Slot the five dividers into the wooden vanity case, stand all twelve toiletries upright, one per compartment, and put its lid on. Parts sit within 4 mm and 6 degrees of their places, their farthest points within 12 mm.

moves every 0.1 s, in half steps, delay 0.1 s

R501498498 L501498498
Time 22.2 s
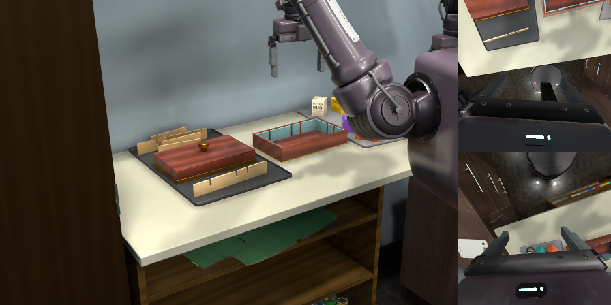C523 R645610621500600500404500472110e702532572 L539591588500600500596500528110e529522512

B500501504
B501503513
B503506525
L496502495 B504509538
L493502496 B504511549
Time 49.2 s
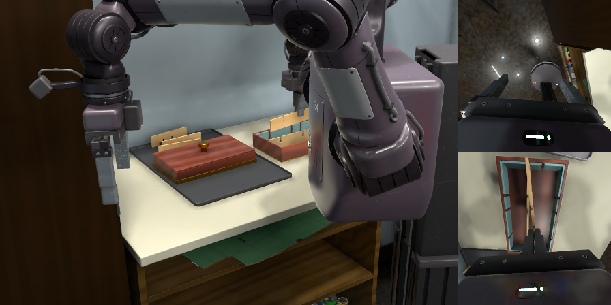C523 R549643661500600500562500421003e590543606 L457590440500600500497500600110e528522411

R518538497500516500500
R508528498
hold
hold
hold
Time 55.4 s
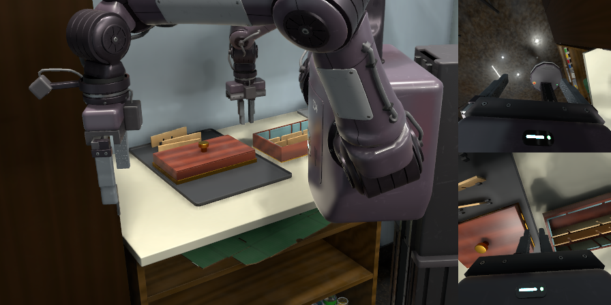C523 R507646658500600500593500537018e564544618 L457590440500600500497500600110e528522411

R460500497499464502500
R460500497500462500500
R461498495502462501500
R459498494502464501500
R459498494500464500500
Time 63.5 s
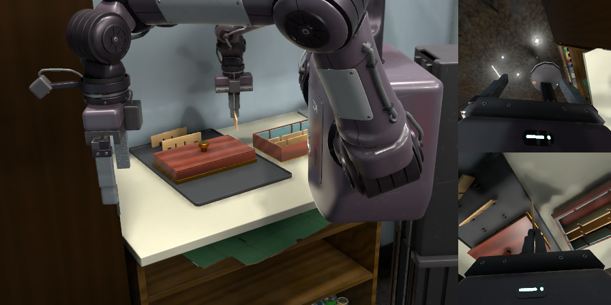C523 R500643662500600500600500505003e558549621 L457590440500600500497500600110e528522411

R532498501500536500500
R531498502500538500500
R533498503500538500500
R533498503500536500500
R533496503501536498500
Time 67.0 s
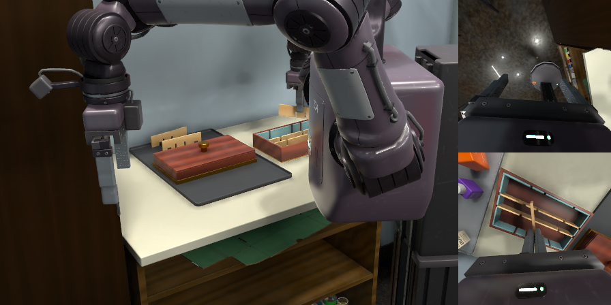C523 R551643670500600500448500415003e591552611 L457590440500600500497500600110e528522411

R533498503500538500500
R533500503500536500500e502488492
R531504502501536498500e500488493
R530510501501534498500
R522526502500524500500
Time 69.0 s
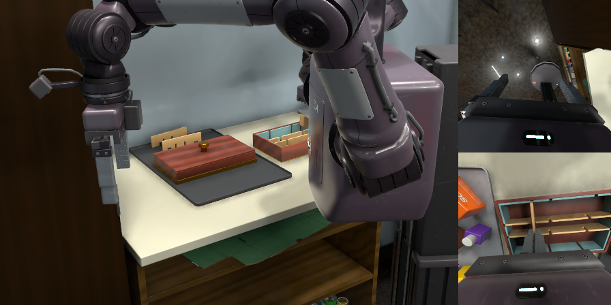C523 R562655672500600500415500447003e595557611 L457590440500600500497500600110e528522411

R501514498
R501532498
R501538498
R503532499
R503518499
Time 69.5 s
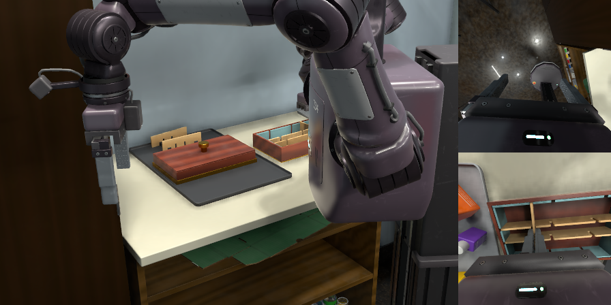C523 R562661672500600500415500447003e595560612 L457590440500600500497500600110e528522411

hold
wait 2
R502502497500500500511
hold
hold
R501500498
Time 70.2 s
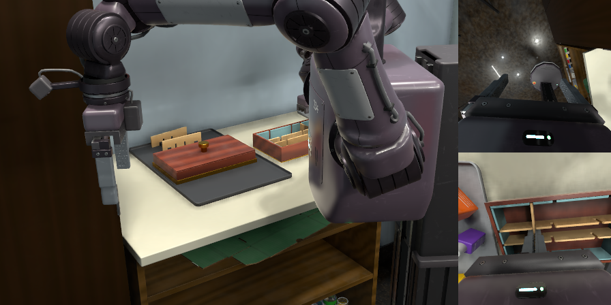C523 R562662672500600500415500447003e595560613 L457590440500600500497500600110e528522411

hold
R501498498
hold
hold
hold
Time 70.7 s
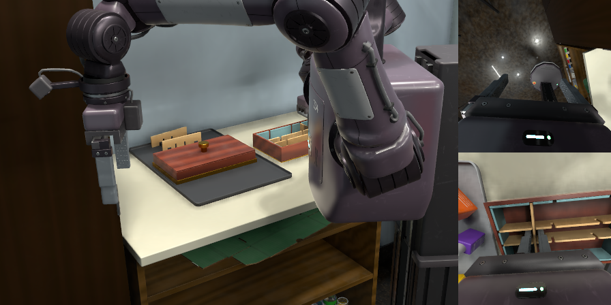C523 R562663672500600500415500447014e595561613 L457590440500600500497500600110e528522411

hold
R503494499
R502470497
R499442497500498500504
R483424497500492500500
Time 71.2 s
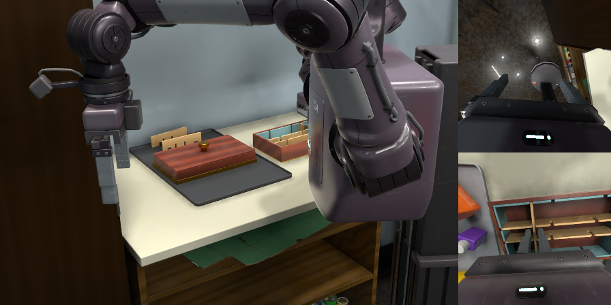C523 R562658672500600500415500447014e595559612 L457590440500600500497500600110e528522411

R461424495500482500500
R438454496500472500500
R419486496499466502500
R411500496499462502500
R411500496500462500500
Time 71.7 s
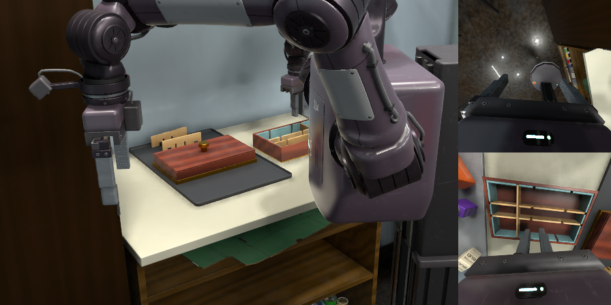C523 R546646671500600500430500428018e589553613 L457591439500600500497500600110e528522411

R413500495500462500500
R412500492500462500500
R413498495502462501500e437498523
R413500495502462501500e434498521
R413500495500462500500
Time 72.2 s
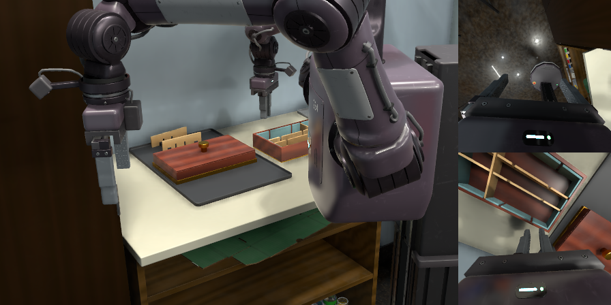C523 R520646670500600500461500408018e574554620 L457590440500600500497500600110e528522411

R413500495499462502500e432512520
R413500495501462503500e426508514
R413498495502462501500e427516513
R420498494502466501500e430524512
R429498495500470500500
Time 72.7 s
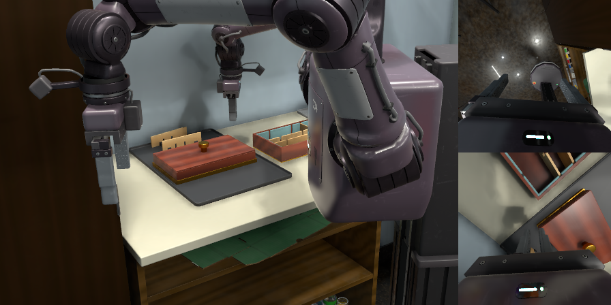C523 R495647669500600500497500400018e555557625 L457590440500600500497500600110e528522410

R431498494500470500500
R433498495502470501500
R432498497501470503500e420480478
R424498495499468502500e408478467
R416500492500464500500
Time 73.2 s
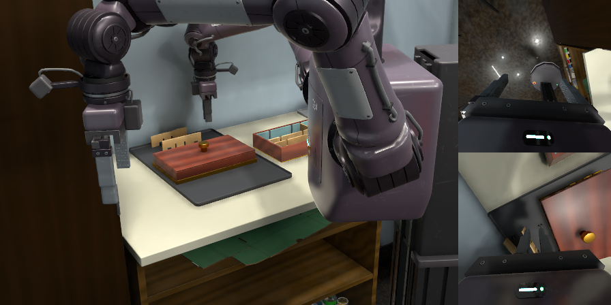C523 R473647669500600500529500404018e530556622 L457590440500600500497500600110e528522410

R414510493502462501500
R418520493502464501500
R447536494500476500500
R479548497499488502500
R497534501
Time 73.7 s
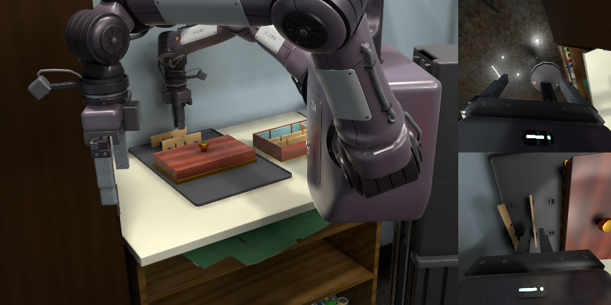C523 R455655667501600499553499415018e511563615 L457591439500600500497500600110e528522410

hold
hold
hold
hold
R504498498
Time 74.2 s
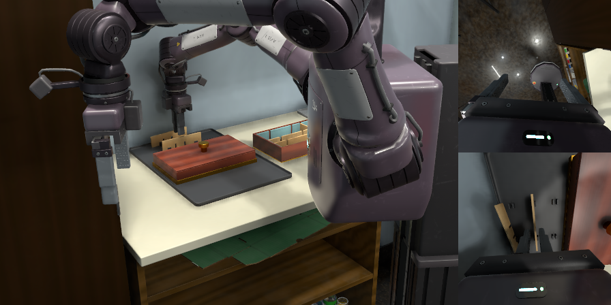C523 R455657667500600499553500415018e511564615 L457590439500600500497500600110e528522410

R504504498
R504512498
R503520495
R503522495
R502520497
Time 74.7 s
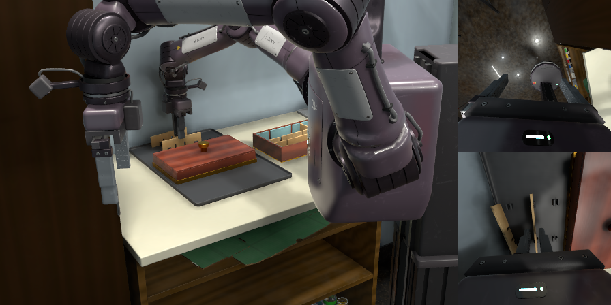C523 R455661667500600499553499415018e511566615 L457590440500600500497500600110e528522410

R501510498
R504504498502500501492
R504500498
R504498498500500500500
hold
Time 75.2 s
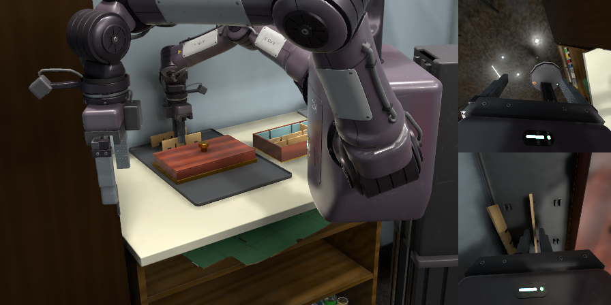C523 R455663667500600500553500415011e511567616 L457590440500600500497500600110e528522410

R501498498500500500496
hold
R504498498500500500497
hold
hold
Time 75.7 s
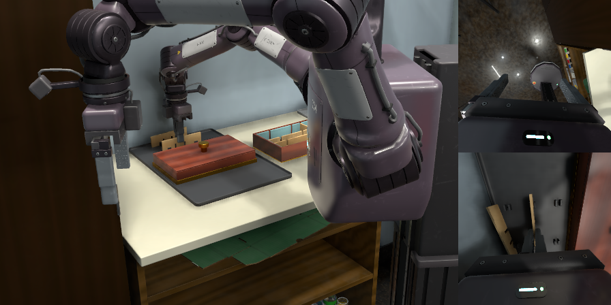C523 R455663667500600500553500415003e511567616 L457590440500600500497500600110e528522410

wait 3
R505498496
hold
hold
R504470498
R504442498
R505420496
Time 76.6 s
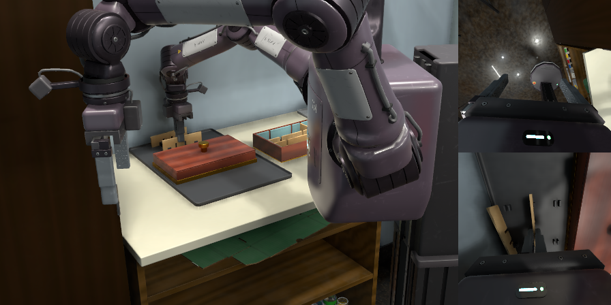C523 R455661667500600500553500415003e512566616 L457590440500600500497500600110e528522410

R512412495500496500500
R537428496500484500500
R566456499501472498500
R580480499501466498500
R583492498500464500500
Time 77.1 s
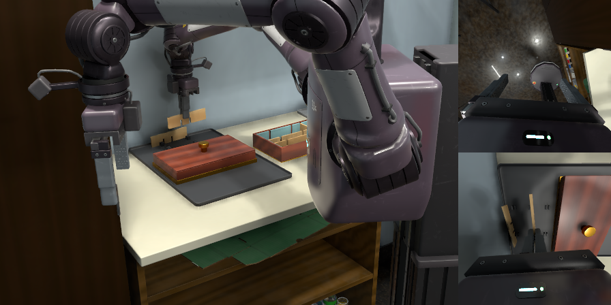C523 R462643667500600500563500422003e520553616 L457591439500600500497500600110e528522410

R583498498500464500500
R581498497500464500500
R579496496500464500500
R582496495500464500500
R583498498501464498500
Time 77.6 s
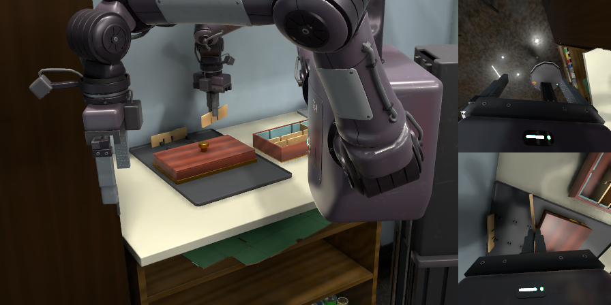C523 R485642667499600500586500448003e542547620 L457590440500600500497500600110e528522410

R583498498501464498500
R581498497500464500500
R581498497500464500500e538470479
R583496498500464500500
R581496497500464500500
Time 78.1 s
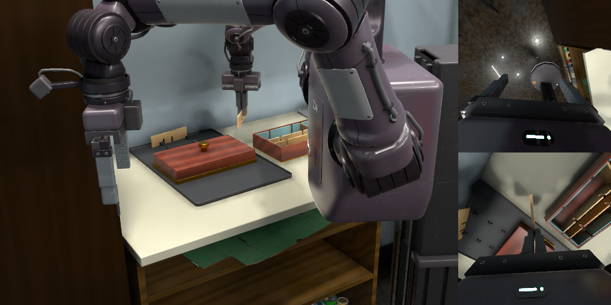C523 R507643667500600500598500481003e557540616 L457590440500600500497500600110e528522411

R581498497500464500500
R580498499500464500500
R580498499500464500500
R581498497500464500500
R583498498500464500500
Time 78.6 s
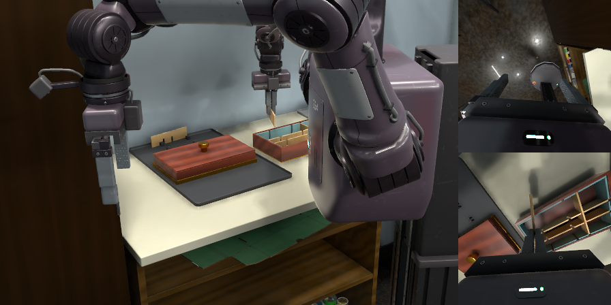C523 R529643667500600500599500516003e566533609 L457590440500600500497500600110e528522411

R582498500500464500500
R580500499500464500500
R574508497500466500500
R552526498501478498500
R526540499501490498500
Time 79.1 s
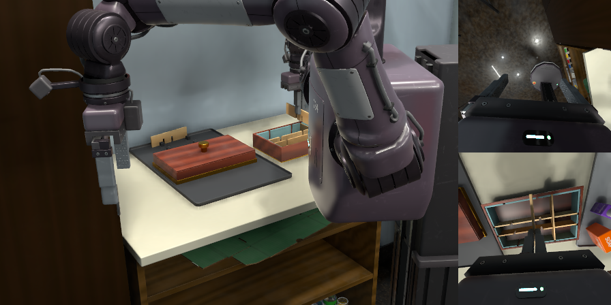C523 R551643667500600500587501549003e570529603 L457590440500600500497500600110e528522411

R510534499500496500500
R503516499
R502504497
hold
hold
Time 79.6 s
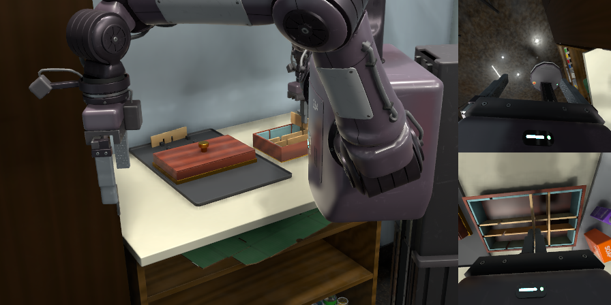C523 R554651667500600500585500553003e571532606 L457590440500600500497500600110e528522411

hold
hold
hold
hold
R500498500
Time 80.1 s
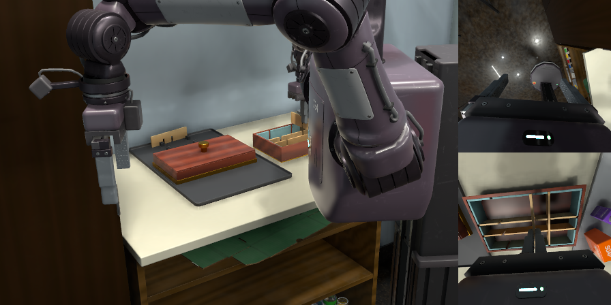C523 R554651667500600500585500553003e571532606 L457590440500600500497500600110e528522411

hold
hold
hold
R504502498
R505508496
R502516497
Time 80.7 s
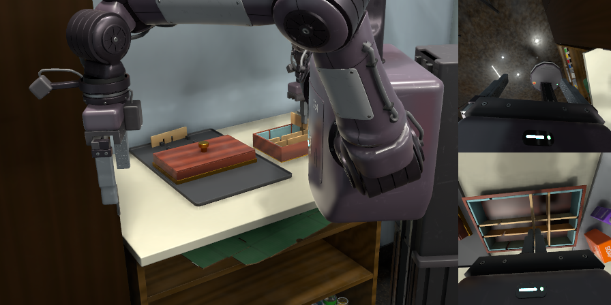C523 R554651667500600500585500553003e570532607 L457590440500600500497500600110e528522411

R501520498
R501514498
hold
hold
hold
R501514498
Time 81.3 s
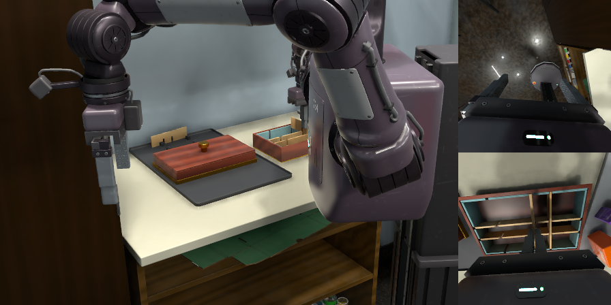C523 R554655667500600500585500553003e570534608 L457590440500600500497500600110e528522411

R501532498
R503538499
R503534499
R501520498
R501506498
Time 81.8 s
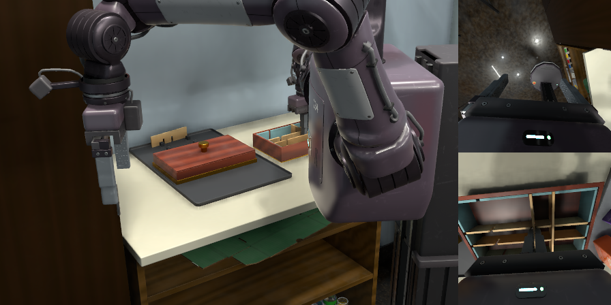C523 R554662667500600500585500553003e570538612 L457590440500600500497500600110e528522411

hold
hold
R501504498500500500511
R501502498
hold
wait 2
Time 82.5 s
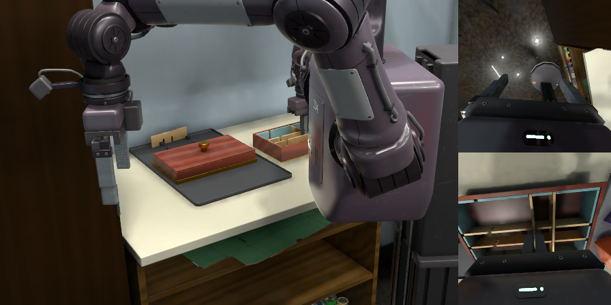C523 R554662667500600500585500553004e570539612 L457590439500600500497500600110e528522411

hold
R504496498
hold
hold
hold
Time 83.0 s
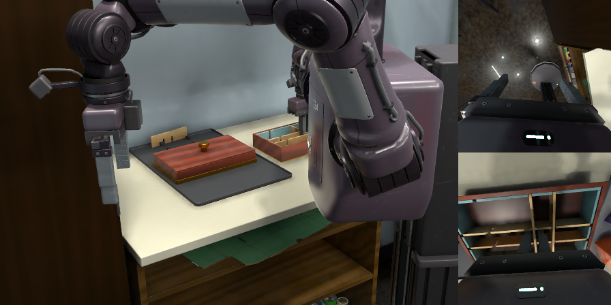C523 R554663667500600500585500553014e570538612 L457590439500600500497500600110e528522411

hold
R501472498
R498444499502500501511
R487424499503506502500
R470422499502512504500
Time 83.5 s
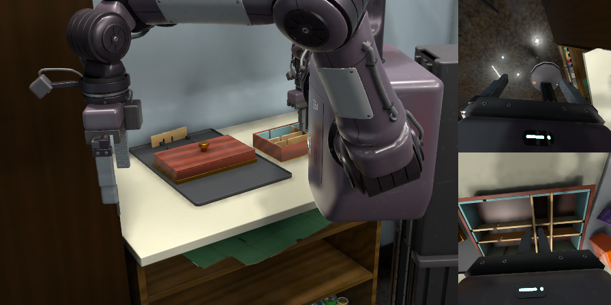C523 R553655667500600501585500552014e570535609 L457590440500600500497500600110e528522411

R446448505504522505500
R425484509504532505500
R415500510506534506500
R415502510508534507500
R417498507507534509500
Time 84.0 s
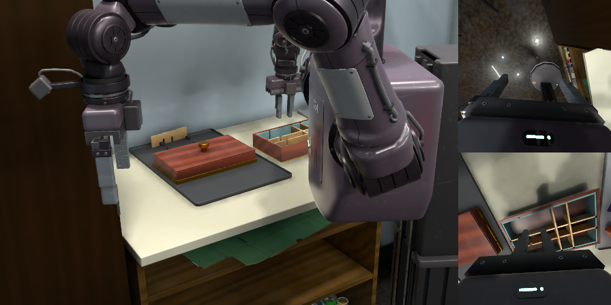C523 R535646669496600506596502529025e570533607 L457590440500600500497500600110e528522411

R418498505506534510500
R415498506506534510500
R414498507507534509500
R416500508506534510500
R416500508505534512500
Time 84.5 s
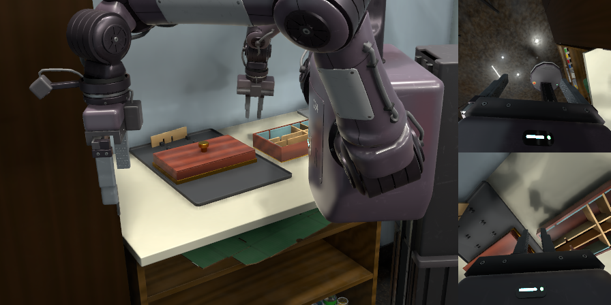C523 R511646671491599514599510497025e566539614 L457590439500600500497500600110e528522411

R417498507505534512500
R417498507503532511500
R417498507503532511500
R417498507505534512500
R417498507504534514500
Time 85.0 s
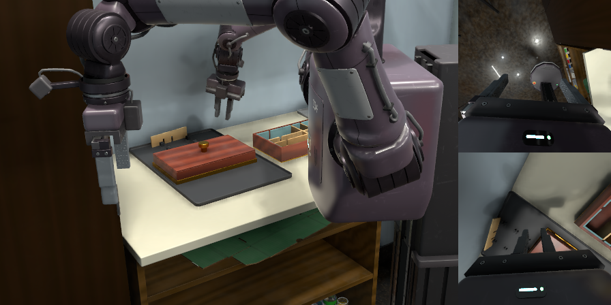C523 R487647674486597520592521466025e557548621 L457590440500600500497500600110e528522411

R417498507504532514500
R416498508504532514500
R419498508502532515500e441540509
R421498507502530515500e436522499
R423496505502530515500
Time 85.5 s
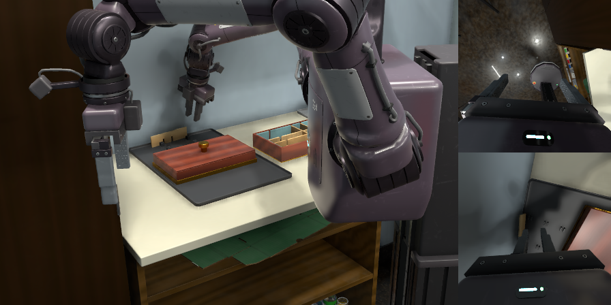C523 R463647677481594528573533440025e543560626 L457590440500600500497500600110e528522410

R426506500500528516500
R428518497500526516500
R448530497500520512500
R474536501501508505500
R493528503
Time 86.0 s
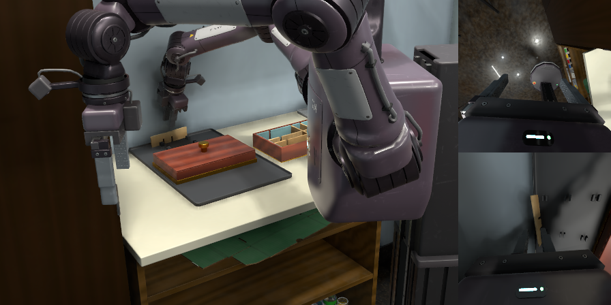C523 R445652677478592533552540425025e526563623 L457591439500600500497500600110e528522410

R501516503
hold
R502498497
hold
hold
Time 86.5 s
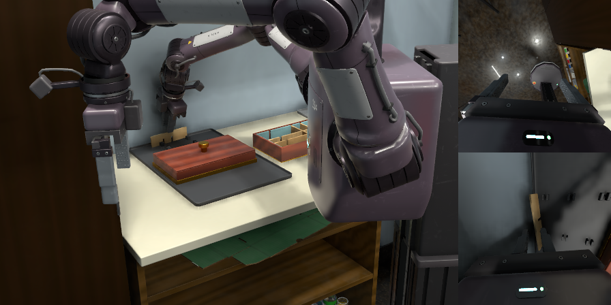C523 R444656678477591533552541425025e523565622 L457590440500600500497500600110e528522410

hold
hold
hold
R507496497
hold
hold
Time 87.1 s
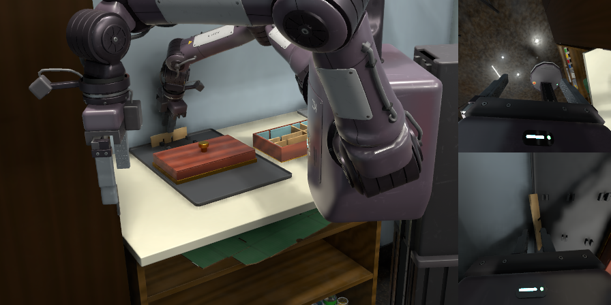C523 R445656678477591533552541425025e524565622 L457590440500600500497500600110e528522410

hold
R502510497
R502522497
R501526498
R503524499
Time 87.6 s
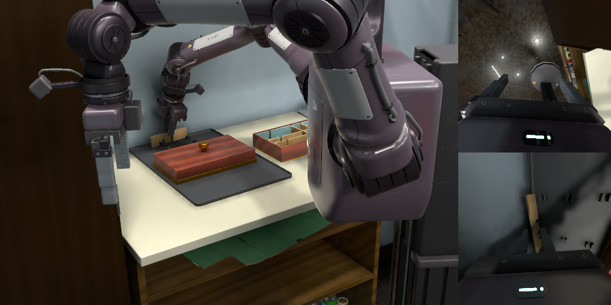C523 R444660678477591533552541425025e523566622 L457590440500600500497500600110e528522410

R504516498
R504506498
R502500497
hold
hold
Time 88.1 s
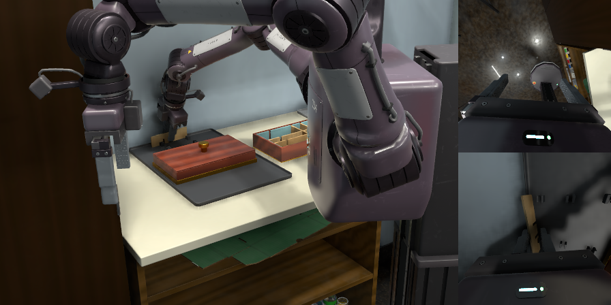C523 R444663678477591533552541425025e522568622 L457590440500600500497500600110e528522410

R504498498500500500492
hold
R504498498
hold
R502498497500500500492
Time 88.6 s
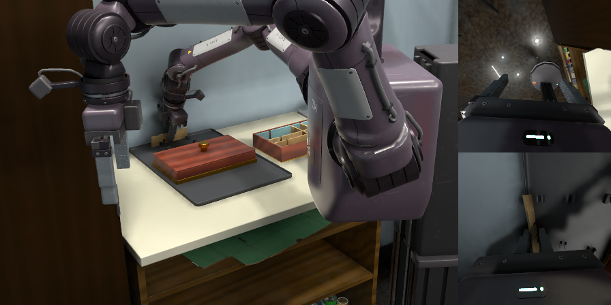C523 R445663678477591533552540425017e522568622 L457590440500600500497500600110e528522410

hold
R503496499501500503495
hold
R504496498500500500497
hold
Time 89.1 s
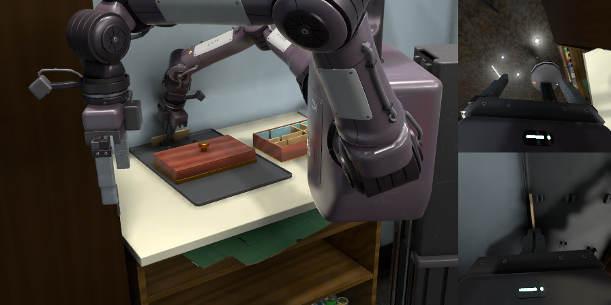C523 R445664678476591533552541425003e522568622 L457590440500600500497500600110e528522410

hold
hold
hold
R504470498
R504440498
R505418499500498500500
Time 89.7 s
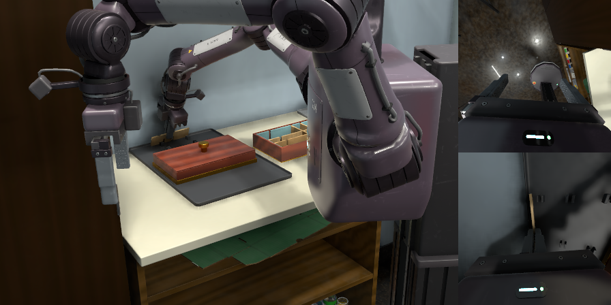C523 R444661678476591533552541425003e523567622 L457590440500600500497500600110e528522410

R512412495501496498500
R534426490500488493500
R558450485501476487500
R573476483500470484500
R578494481499468483500
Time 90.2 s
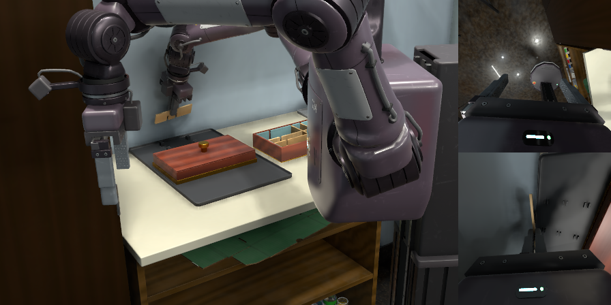C523 R451642676478592531562538431003e533560624 L457591439500600500497500600110e528522410

R578500479499468483500
R576498478499466486500e555488502
R576498478499466486500
R578498479498466485500
R578498479496466486500
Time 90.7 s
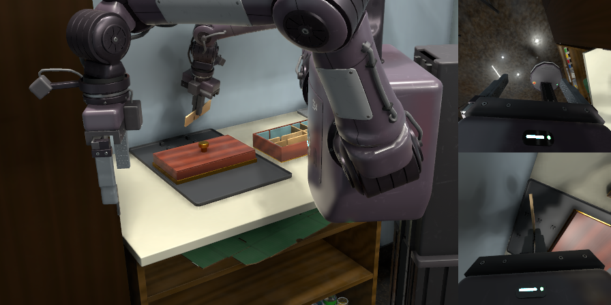C523 R471642671483596524585527455003e550558626 L457590440500600500497500600110e528522411

R578500479496468486500
R577500480498468487500
R575498479497466489500
R575498479494466490500
R575498479494466490500
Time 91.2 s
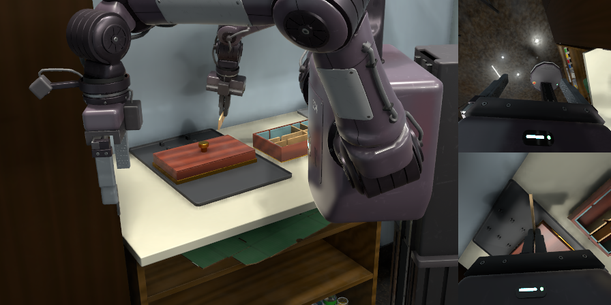C523 R492642666488598517598514485003e563548620 L457590440500600500497500600110e528522411

R575498479494466490500
R577498480494466490500
R575498479496464491500
R575498479495464492500
R575498479493466491500
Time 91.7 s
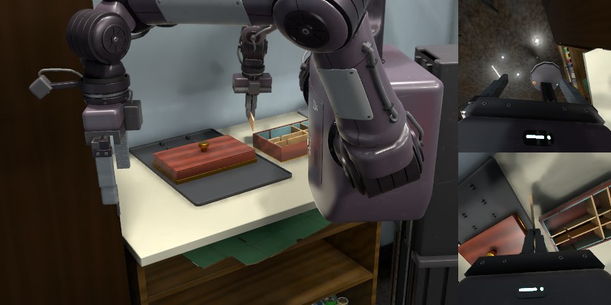C523 R515642660494599508598504521003e574538611 L457590440500600500497500600110e528522411

R576498482493466491500
R574502481492466493500
R570508481492468493500
R550526486496476495500
R526540492498488499500
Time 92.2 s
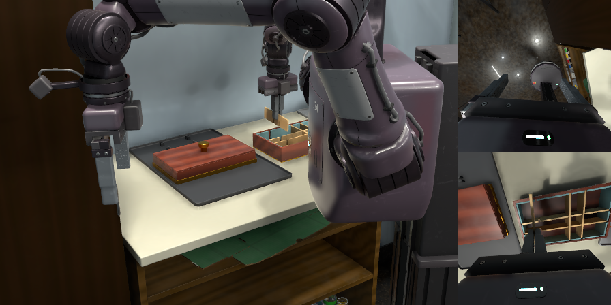C523 R533643656499600501588500548003e577533605 L457590440500600500497500600110e528522411

R509534496498496499500
R503516499
R504504498
hold
hold
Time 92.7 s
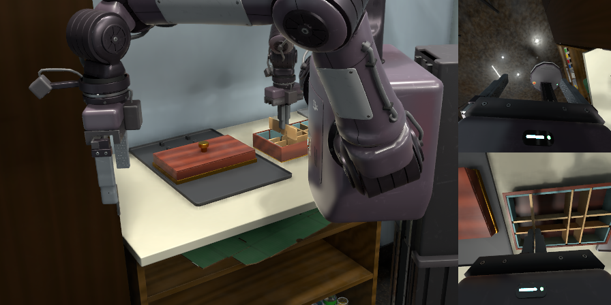C523 R536650655500600499585500553003e576535607 L457590440500600500497500600110e528522411

hold
hold
hold
R500500500
hold
